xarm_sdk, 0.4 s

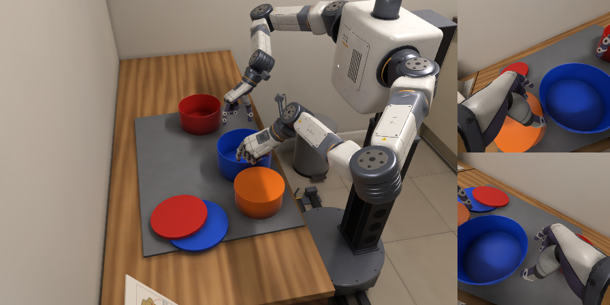R 458 -130 146, 1 29 -96, 100 -1 1, 55, tips 15 -1 124, 15 94 126, 6 43 74, -10 40 66, -21 39 60. L 459 78 146, 1 -30 -95, -100 0 -1, 55, tips 15 1 124, 15 -94 126, 6 -44 75, -10 -41 66, -21 -39 60. Base. Camera 739 955 935, -17 -75 -64, -97 23 -1
right.set_servo_cartesian([458.1, -129.6, 146.0, 179.3, -17.0, 89.9])
right.set_gripper_position(484)
right.move_thumb(14.6, -1.0, 124.4)
right.move_index(14.6, 93.9, 125.7)
right.move_middle(6.4, 43.4, 74.3)
right.move_ring(-10.0, 40.1, 66.3)
right.move_little(-21.5, 39.4, 59.9)
left.set_servo_cartesian([459.5, 78.2, 146.3, -179.6, -17.3, -89.9])
left.set_gripper_position(486)
left.move_thumb(15.3, 1.1, 124.5)
left.move_index(15.1, -93.7, 125.7)
left.move_middle(6.3, -43.7, 74.6)
left.move_ring(-10.2, -40.6, 65.5)
left.move_little(-21.4, -38.9, 59.6)
base.move(0.0, 0.0, 0.0)

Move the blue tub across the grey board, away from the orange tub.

right.set_servo_cartesian([459.5, -125.8, 117.6, 179.8, -17.1, 89.8])
right.set_gripper_position(421)
right.move_thumb(14.8, 5.5, 124.4)
right.move_index(14.6, 89.7, 125.7)
right.move_middle(6.4, 43.4, 73.1)
right.move_ring(-10.0, 40.1, 65.3)
right.move_little(-21.3, 39.1, 59.4)
left.set_servo_cartesian([458.7, 76.2, 115.9, -179.6, -17.3, -89.9])
left.set_gripper_position(424)
left.move_thumb(15.3, -5.2, 124.5)
left.move_index(15.1, -89.1, 125.7)
left.move_middle(6.3, -43.7, 73.7)
left.move_ring(-10.3, -40.7, 65.2)
left.move_little(-20.7, -39.1, 59.0)
base.move(0.0, 0.1, 0.0)
